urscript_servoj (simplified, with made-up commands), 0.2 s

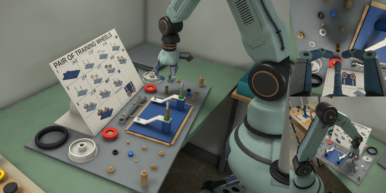R joints 26 20 116 7 36 -104, 369 -192 85, 0 0 -100, 31 95 0, 24, tips 0 -20 133, 17 10 133, -18 10 133. Torso joints 240. Base. Camera 35 789 644, 35 -77 -53, -91 -42 0
servoj([0.4584, 0.3503, 2.0186, 0.1201, 0.6260, -1.8093])
rq_move(212)
set_thumb([0.000, -0.020, 0.133])
set_index([0.017, 0.010, 0.133])
set_middle([-0.018, 0.010, 0.133])
set_torso([0.240])
set_base([0.000, 0.000, 0.0000])

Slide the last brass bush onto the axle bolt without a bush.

servoj([0.4536, 0.3903, 2.0227, 0.1268, 0.5825, -1.8130])
rq_move(211)
set_middle([-0.017, 0.010, 0.133])
